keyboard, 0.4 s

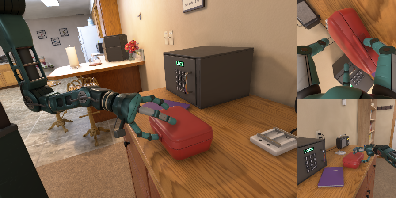R 16 253 461, 84 53 7, -34 42 84, 99, tips 0 -58 152, 50 29 152, -50 29 152. Camera 338, -4 36 93, 99 12 0

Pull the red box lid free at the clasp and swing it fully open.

> d3 r25 w1
